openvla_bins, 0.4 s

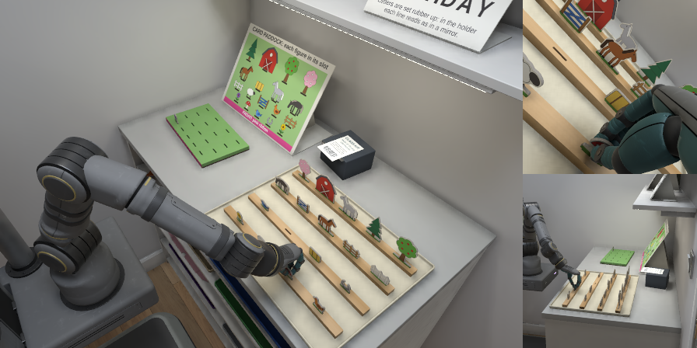R 60 217 839, 9 69 72, 81 -47 35, 0, tips 13 34 104, 17 45 105, 4 45 105. Base. Camera 769, -1 -73 -68

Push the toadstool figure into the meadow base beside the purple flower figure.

128 119 119 128 128 128 0 128 128 128 128 128 128 128 128 128 128 128 128
